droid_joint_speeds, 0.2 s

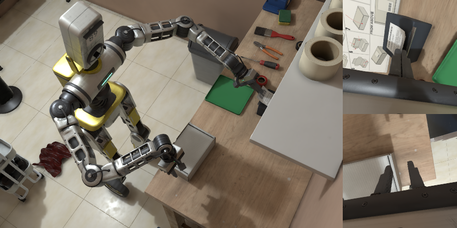R joints 74 31 -67 90 64 -97 56, 536 -148 157, 24 -2 -97, -7 -100 0, 32. L joints 69 56 -79 71 59 -31 -62, 663 408 111, 78 0 -62, -62 0 -78, 0. Torso joints 484. Base. Camera 901 -566 1560, -33 39 -86, 85 52 -9

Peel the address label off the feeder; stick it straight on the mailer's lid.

[0.00, 0.00, 0.00, -0.01, 0.00, 0.00, 0.00, 0.71, 0.21, 0.05, 0.07, 0.10, 0.15, -0.27, -0.13, 1.00, 0.000, 0.000, 0.000, 0.00]
